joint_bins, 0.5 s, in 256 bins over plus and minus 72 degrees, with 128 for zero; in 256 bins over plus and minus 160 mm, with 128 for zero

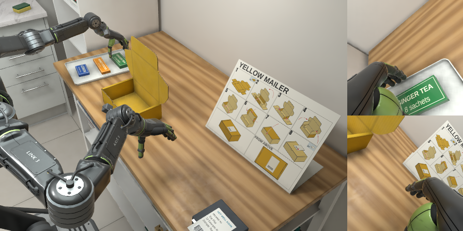R joints 73 78 -81 125 52 -56 45, 452 -298 982, 8 -6 -100, 98 20 6, 96, tips 15 -13 123, 21 106 124, 4 106 126, -13 107 122, -28 103 103. L joints 61 38 -39 47 52 -58 -1, 671 428 921, 0 1 -100, -100 -4 0, 78, tips 15 -2 125, 21 -95 126, 4 -95 125, -13 -95 122, -28 -96 107. Torso joints 460. Base. Camera 80 -977 1761, 42 64 -65, 83 -55 0

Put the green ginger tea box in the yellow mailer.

128 128 128 128 128 128 128 255 128 128 128 128 128 128 128 128 128 128 128 128 128 128 128 123 127 128 127 127 134 130 210 128 133 127 129 127 127 128 128 128 128 128 128 128 128 128 128 128 128 128
